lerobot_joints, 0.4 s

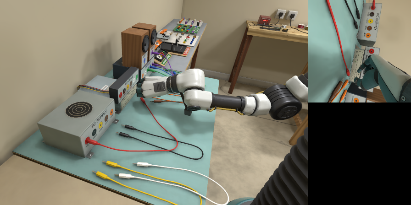R joints 23 9 77 -27 -39 -25, 622 -409 46, 32 -77 -56, 94 34 7, 8, tips 15 31 124, 16 63 125, 6 44 74, -10 40 66, -22 39 59. Torso joints 338. Base. Camera 677 229 464, -13 -80 -59, -99 11 6
{"j1.pos": 23.3, "j2.pos": 9.4, "j3.pos": 76.6, "j4.pos": -27.4, "j5.pos": -39.1, "j6.pos": -25.1, "grip.pos": 8, "thumb_x.pos": 14.9, "thumb_y.pos": 30.7, "thumb_z.pos": 123.9, "index_x.pos": 15.6, "index_y.pos": 63.2, "index_z.pos": 125.4, "middle_x.pos": 6.2, "middle_y.pos": 43.7, "middle_z.pos": 74.1, "ring_x.pos": -10.0, "ring_y.pos": 40.3, "ring_z.pos": 66.3, "little_x.pos": -21.5, "little_y.pos": 38.9, "little_z.pos": 59.5, "t1.pos": 338.3, "forward.pos": 0.0, "left.pos": 0.0, "turn_left.pos": 0.0}

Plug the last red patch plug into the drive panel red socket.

{"j1.pos": 22.9, "j2.pos": 9.2, "j3.pos": 69.6, "j4.pos": -32.8, "j5.pos": -32.7, "j6.pos": -18.6, "grip.pos": 8, "thumb_x.pos": 14.2, "thumb_y.pos": 30.8, "thumb_z.pos": 123.9, "index_x.pos": 16.1, "index_y.pos": 63.3, "index_z.pos": 125.3, "middle_x.pos": 6.1, "middle_y.pos": 44.0, "middle_z.pos": 73.8, "ring_x.pos": -10.1, "ring_y.pos": 40.3, "ring_z.pos": 65.6, "little_x.pos": -20.9, "little_y.pos": 39.0, "little_z.pos": 59.0, "t1.pos": 338.3, "forward.pos": 0.1, "left.pos": -0.2, "turn_left.pos": 0.0}
